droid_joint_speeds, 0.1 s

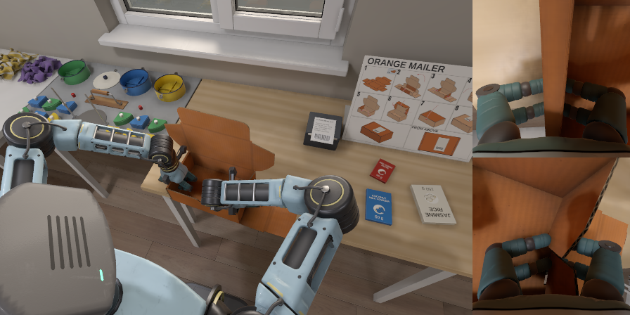R joints 97 25 -117 117 -120 83 -3, 442 -106 3, 42 -25 -87, 12 -94 33, 1, tips 18 -7 108, 19 10 109, -19 8 108, -19 -6 105. L joints 109 35 -126 109 -85 61 -26, 438 135 4, 5 -1 -100, -8 -100 0, 6, tips 18 12 106, 19 -10 102, -19 -9 102, -19 12 102. Torso joints 612. Base. Camera 59 -249 821, 54 23 -81, 30 -95 -7

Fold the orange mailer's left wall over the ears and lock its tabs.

[0.00, 0.00, 0.00, 0.00, 0.00, 0.00, 0.00, 1.00, 0.000, 0.000, 0.000, 0.000, 0.000, 0.000, 0.000, 0.000, 0.000, 0.000, 0.000, 0.000, 0.00, 0.00, 0.00, 0.00, 0.00, 0.00, 0.00, 1.00, 0.000, 0.009, 0.004, 0.000, 0.000, 0.000, 0.000, 0.000, 0.000, 0.000, 0.000, 0.000, 0.000, 0.000, 0.000, 0.00]
